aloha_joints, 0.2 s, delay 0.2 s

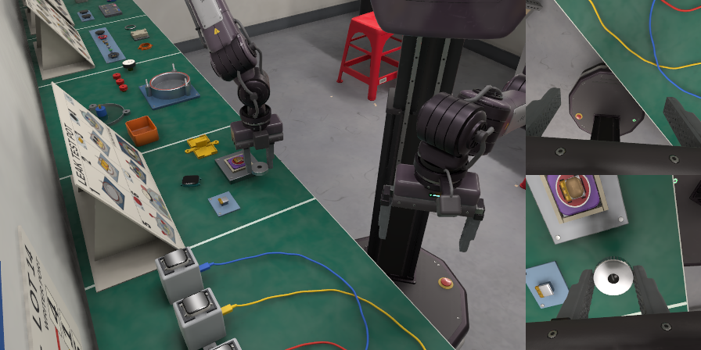R joints -16 96 -50 127 -28 -28 -104, 171 -357 866, 0 0 -100, -53 85 0, 41. L joints 12 -9 -28 98 -5 -113 34, 444 -1 989, 0 0 -100, 0 -100 0, 110. Torso joints 864. Base. Camera 971 -82 1517, -74 -25 -63, -28 96 -5
[0.202, -0.151, -0.494, 1.716, -0.089, -1.966, 0.596, 1.00, -0.277, 1.668, -0.871, 2.217, -0.484, -0.496, -1.819, 0.38, 0.864, 0.000, 0.000, 0.000]

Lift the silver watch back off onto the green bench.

[0.202, -0.150, -0.495, 1.716, -0.089, -1.966, 0.596, 1.00, -0.249, 1.452, -0.844, 2.091, -0.576, -0.577, -1.651, 0.29, 0.864, 0.000, 0.000, 0.000]
